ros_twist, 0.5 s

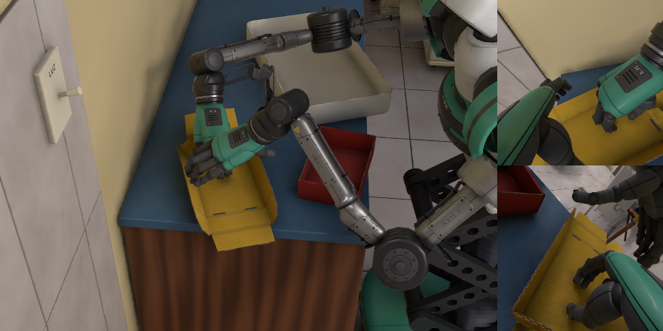R 595 -24 17, 1 2 -100, -14 99 2, 30, tips 15 24 125, 23 69 125, 6 70 125, -10 40 66, -22 39 59. L 574 51 84, 0 -35 -94, -98 -18 6, 96, tips 15 36 107, 21 -129 107, 4 -129 109, -13 -126 108, -31 -120 89. Base. Camera 554 1113 981, -1 -76 -65, -100 2 -1

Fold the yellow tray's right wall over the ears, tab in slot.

right_twist: {linear: {x: 0.000, y: 0.000, z: 0.000}, angular: {x: 0.00, y: 0.00, z: 0.00}}
right_gripper: {position: 0.032}
right_thumb: {thumb_x: 0.000, thumb_y: 0.000, thumb_z: 0.000}
right_index: {index_x: 0.000, index_y: 0.000, index_z: 0.000}
right_middle: {middle_x: 0.000, middle_y: 0.000, middle_z: 0.000}
right_ring: {ring_x: 0.000, ring_y: 0.000, ring_z: 0.000}
right_little: {little_x: 0.000, little_y: 0.000, little_z: 0.000}
left_twist: {linear: {x: 0.046, y: -0.009, z: -0.084}, angular: {x: -0.05, y: 0.23, z: -0.09}}
left_gripper: {position: 0.096}
left_thumb: {thumb_x: 0.000, thumb_y: 0.001, thumb_z: -0.002}
left_index: {index_x: 0.000, index_y: 0.000, index_z: 0.000}
left_middle: {middle_x: 0.000, middle_y: 0.000, middle_z: 0.000}
left_ring: {ring_x: 0.000, ring_y: -0.004, ring_z: -0.003}
left_little: {little_x: -0.001, little_y: -0.007, little_z: -0.006}
cmd_vel: {linear: {x: 0.000, y: 0.000}, angular: {z: 0.000}}
